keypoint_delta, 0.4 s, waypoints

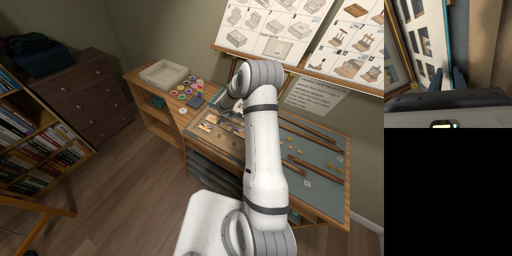R 260 670 684, 41 70 58, -41 71 -58, 24. Base. Camera 1526, 0 78 62, 100 0 0

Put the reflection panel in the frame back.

R507500510500500499500500499 B500500500
